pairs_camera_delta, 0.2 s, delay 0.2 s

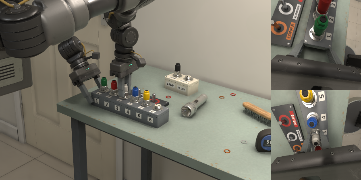R -38 5 1600, -1 91 41, -56 33 -76, 27. L -142 25 1686, 48 88 -2, -61 32 -73, 70. Base. Camera 723, 1 -92 -40

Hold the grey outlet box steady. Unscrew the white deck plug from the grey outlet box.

R: position x=+0 y=+0 z=+1 rotation rx=-0.2 ry=+12.8 rz=+5.6 grip=+15 | L: position x=+0 y=+0 z=+0 rotation rx=+0.0 ry=+0.0 rz=+0.1 grip=-10 | base forward=+0 left=+0 turn_left=+0.0
